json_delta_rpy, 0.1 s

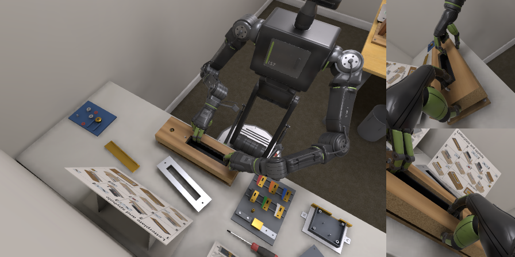R 472 -177 66, 31 -1 -95, 95 -1 31, 37, tips 15 20 124, 23 72 125, 6 72 126, -10 43 56, -22 42 50. L 518 22 68, 1 -20 -98, 2 98 -20, 44, tips 15 -17 124, 23 -76 125, 6 -76 125, -10 -43 56, -22 -42 51. Base. Camera 1005 94 1007, -49 -28 -83, -54 84 3

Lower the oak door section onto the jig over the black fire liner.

{"right": {"position": {"x": 0.6, "y": 0.1, "z": 0.6}, "grip": 0.24, "thumb": {"thumb_x": 0.0, "thumb_y": -3.5, "thumb_z": 1.0}, "index": {"index_x": -0.1, "index_y": 2.0, "index_z": 1.0}, "middle": {"middle_x": 0.0, "middle_y": 1.0, "middle_z": 1.0}}, "left": {"grip": 0.31, "thumb": {"thumb_x": -0.1, "thumb_y": 3.2, "thumb_z": 1.9}, "index": {"index_x": 0.2, "index_y": -1.1, "index_z": 1.0}, "middle": {"middle_x": 0.0, "middle_y": -2.3, "middle_z": 1.1}}}
